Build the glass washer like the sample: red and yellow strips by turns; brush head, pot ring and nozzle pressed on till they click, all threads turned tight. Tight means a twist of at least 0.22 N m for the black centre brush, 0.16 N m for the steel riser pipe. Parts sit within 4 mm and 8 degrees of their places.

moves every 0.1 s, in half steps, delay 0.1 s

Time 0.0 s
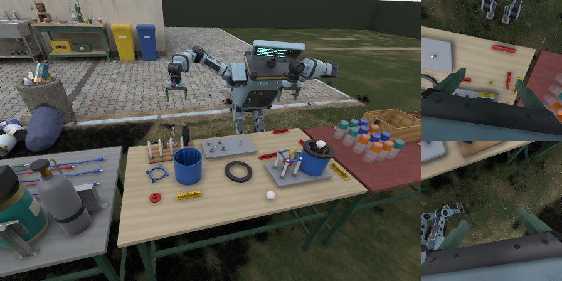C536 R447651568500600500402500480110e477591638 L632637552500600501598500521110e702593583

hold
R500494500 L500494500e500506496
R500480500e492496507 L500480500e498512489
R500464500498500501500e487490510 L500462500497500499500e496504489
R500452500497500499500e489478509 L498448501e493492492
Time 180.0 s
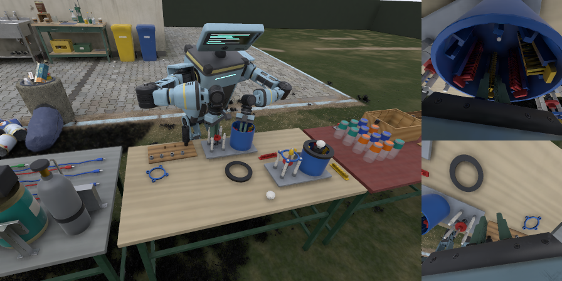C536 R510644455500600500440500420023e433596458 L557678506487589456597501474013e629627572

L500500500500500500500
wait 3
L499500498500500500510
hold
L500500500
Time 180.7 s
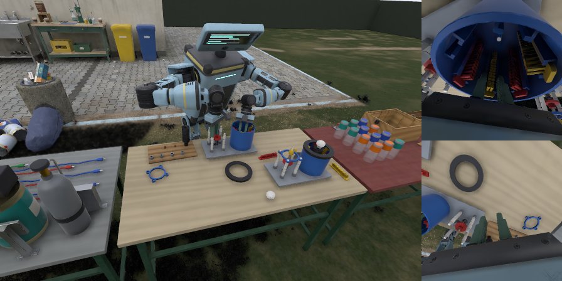C536 R510644455500600500440500420023e433595458 L556678506487589456597501474023e629627572

L500488500
L500466500
L500446500
L500436500
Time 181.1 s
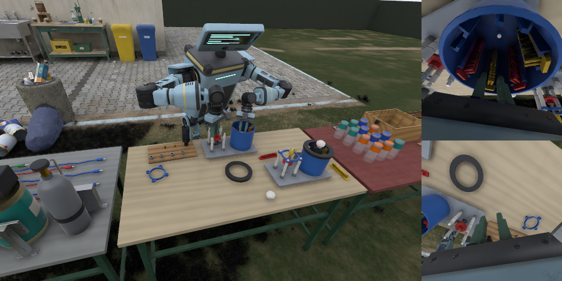C536 R510644455500600500440500420023e434596458 L557673506487589456597501474023e629625572

L500436500
L500446500
L500464500
L500484500
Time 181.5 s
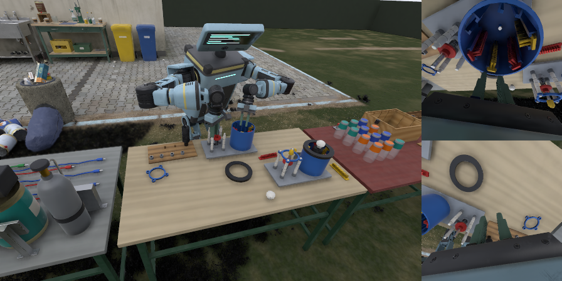C536 R510644455500600500440500420023e433595458 L557660506487589455597501474023e630617570

hold
hold
B500500499
B500502490
B501505476
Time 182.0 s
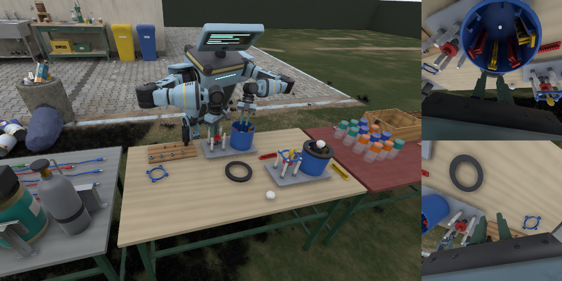C536 R509644455500600500440500420023e433596458 L556659506487589456596501474023e630616570

B502509460
B503512448
B504514439
B504515433
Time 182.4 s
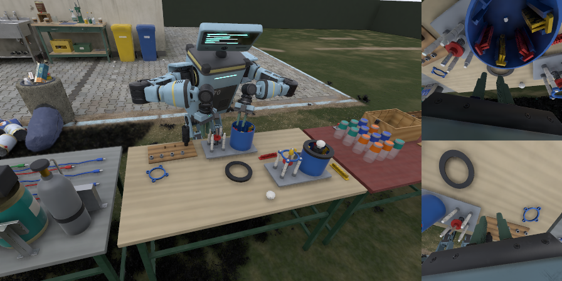C536 R496644457500600500430500429023e423596468 L550659501481589458592501461023e631616558

B504515431
B504514434
B503513440
B502511451
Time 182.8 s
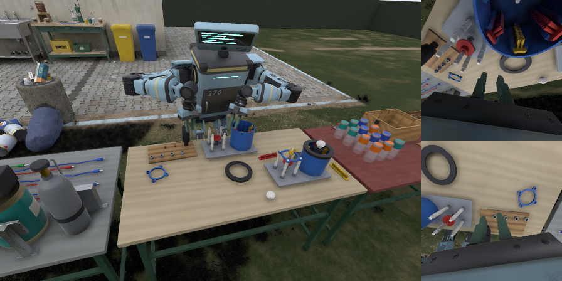C536 R477644464500600500417500445023e407596490 L538659496473589462582501443023e629616535

B502508463
B501504479
hold
hold
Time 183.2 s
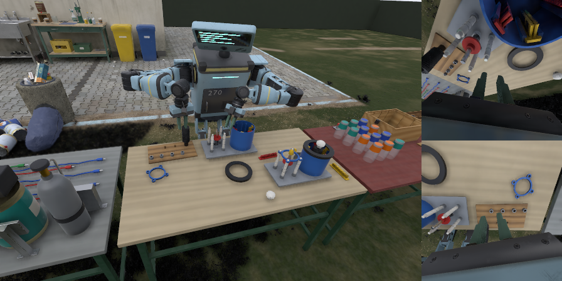C536 R468644469500600500412500453023e400596504 L532659495470589465576501435023e626616522

hold
hold
L517480501505490509500
L534464503510476520500
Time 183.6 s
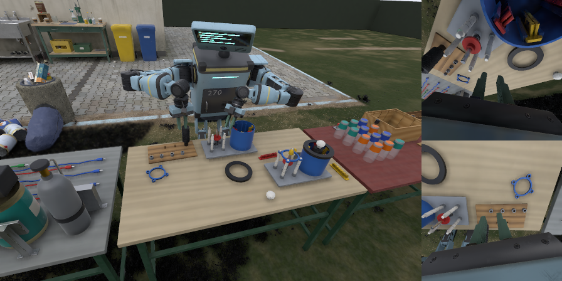C536 R468644469500600500412500453023e400596504 L532659495469589465577502436023e626616522

L558476503517458532500
L574498502526442543500
L582514500532436549500
L583524499535438551500
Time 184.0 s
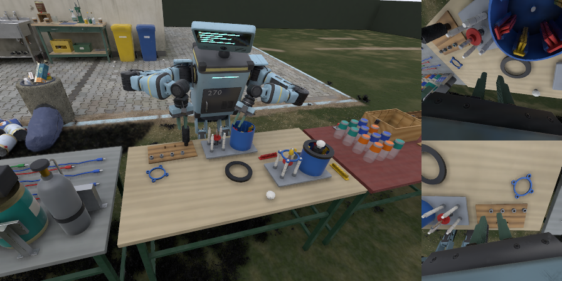C536 R468644469500600500412500453023e400596504 L546655495459585466590532470023e639619534

L582528497539440549500
L582526497541440548500
L585526498543440549500
L585528498546442549500
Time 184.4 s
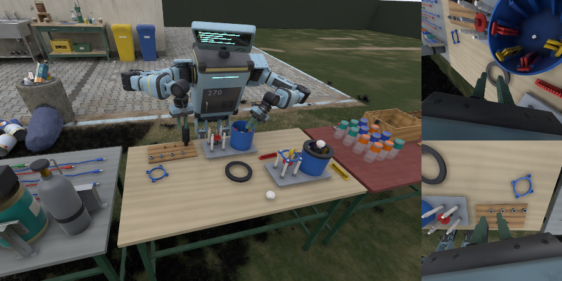C536 R468644469500600500412500453023e400596504 L565661495444576468572564526023e654626557

L585526498548446548500
L585526498552448548500
L585526498555450549500
L585528498557452548500e509492541
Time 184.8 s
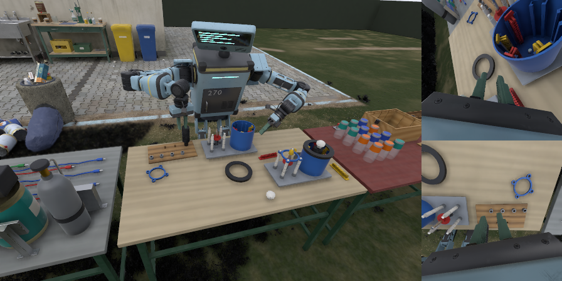C536 R468644469500600500412500453023e400596504 L584667494431566470527562573023e661626576

L585530498558454547500
L582538497558458547500
L575562497556464543500
L562582498548472537500
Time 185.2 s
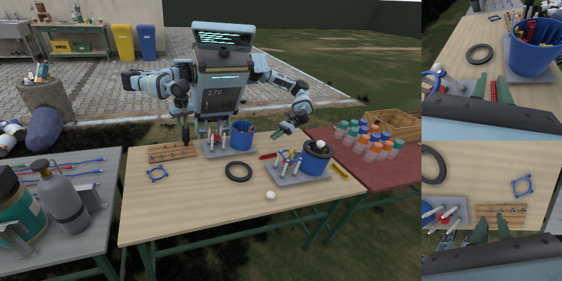C536 R468644469500600500412500453023e400595504 L603675493421553471481524595023e662626583

L541588499532482523500
L522582498518490510500
L509566499508496505500
L502548499
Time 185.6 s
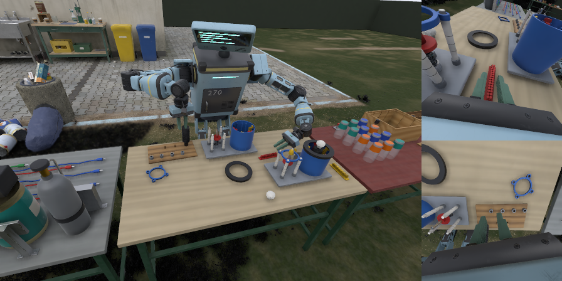C536 R468644469500600500412500453023e400595504 L611693493416547472468499595023e658635580

L500526500
hold
hold
hold
hold
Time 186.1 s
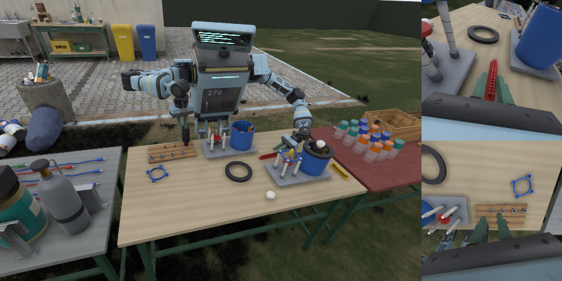C536 R468644469500600500412500453023e400595504 L611698493416547472468499595023e657639578

L501514506500500500509
L500530512
L499534510
L499526503
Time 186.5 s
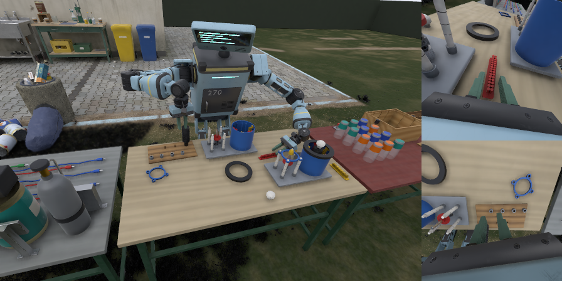C536 R468644469500600500412500453023e400595504 L611702495416547472468499595032e656640579

L500516500
hold
hold
hold
L500500500502502499477
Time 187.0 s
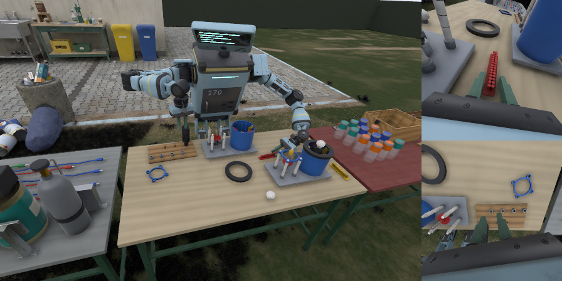C536 R468644469500600500412500453023e400595504 L611705495416547472468499595032e655642578

hold
L500500500500500500500
hold
hold
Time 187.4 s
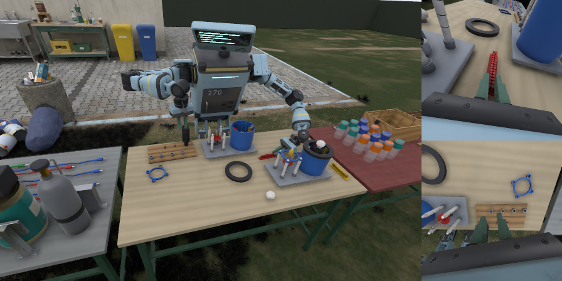C536 R468644469500600500412500453023e400595504 L611705495416547473468498595013e655642578

L500500500500500500495
hold
L500500500500500500504
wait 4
L500472500e512478504
L498440501
L501410502
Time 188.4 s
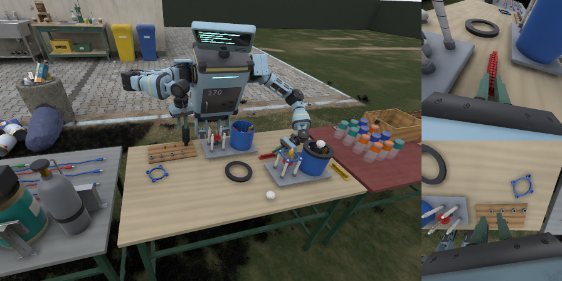C536 R468644469500600500412500453023e400596504 L611703495416547473468498595013e656640578

L501392502
L501384502
L498384501
L497384502502500499500
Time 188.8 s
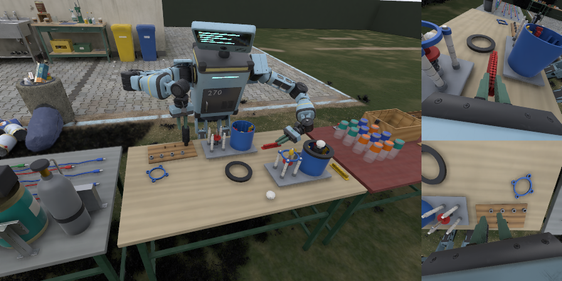C536 R468644469500600500412500453023e400595504 L611681495417548472468499595013e661629583

L492384507505500497500
L479392515518498491500
L462406523530494484500
L450432530541490475500
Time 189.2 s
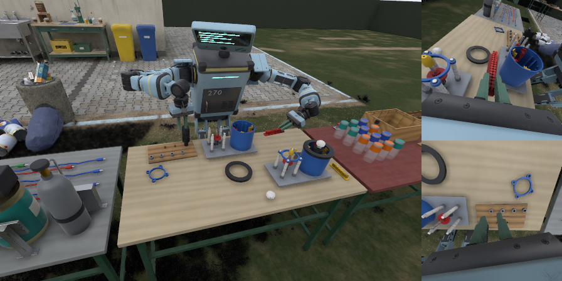C536 R468644469500600500412500453023e400596504 L609655497419552475467494594013e664619587

L441456538550486470500e501470467
L436474541554482465500e496474444
L434484542555478460500
L433492543556476457500
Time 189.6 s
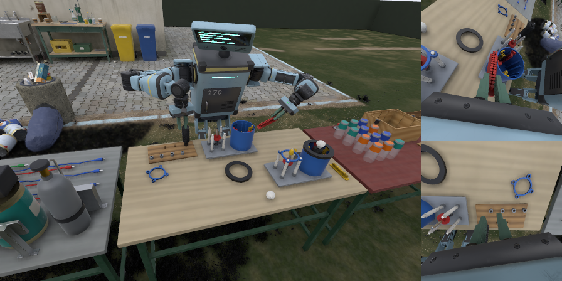C536 R468644469500600500412500453023e400595504 L597644504435576490454472584013e664612580

L432490546554472454500
L429488550552470447500
L426486552551466441500
L424486553549464438500e413448363
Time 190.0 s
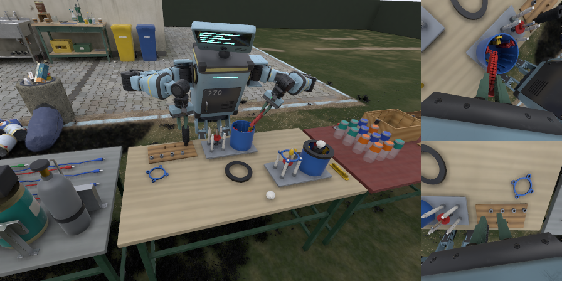C536 R468644469500600500412500453023e400596504 L582641515467593515427465559013e657607556

L428490548541468440500e405446382
L437496543533474447500e404438406
L456508531523480461500e426454439
L474518518513486476500e453482465
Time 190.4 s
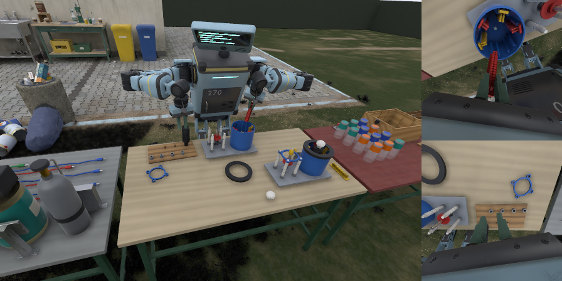C536 R468644469500600500412500453023e400595504 L566639526504591541406490532013e636595530

L487516510507494489500e477500481
hold
hold
hold
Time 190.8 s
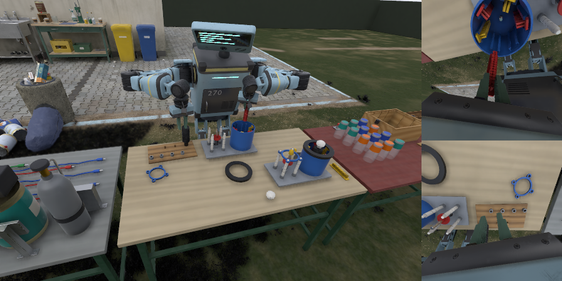C536 R468645469500600500412500453023e400596504 L563642528513587547403500526013e630593525

hold
hold
L500500496
L500498493
L500502496
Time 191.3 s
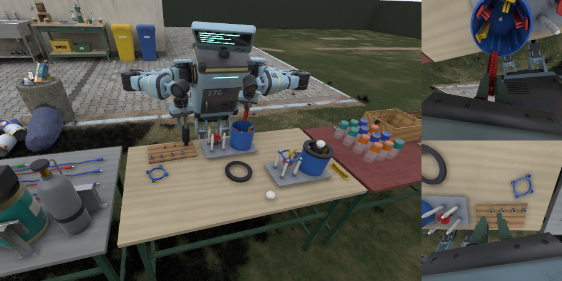C536 R468644469500600500412500453023e400596504 L563642528512588547403500526013e630593525

L499508498
L500512500
L500510500
L500510500
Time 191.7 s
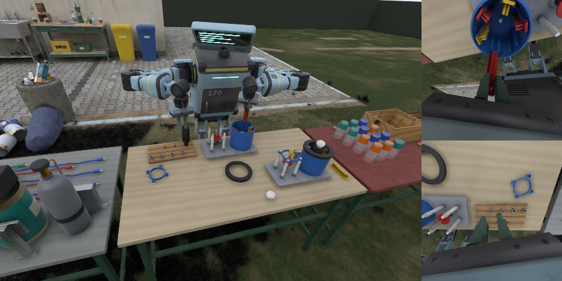C536 R468644469500600500412500453023e400596504 L563643527512588547404500526013e630593525

L500512500
L500512500
L500510500
L500510500
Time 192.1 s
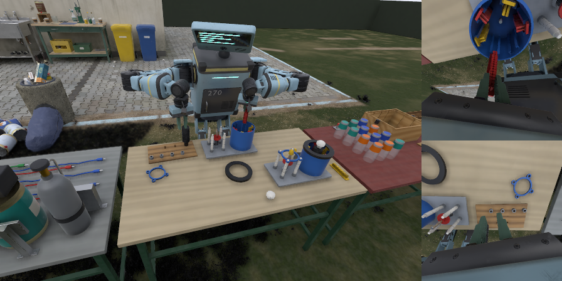C536 R468644469500600500412500453023e400596504 L563646527512588547404499526013e630595524

L500510500
L500508500
hold
hold
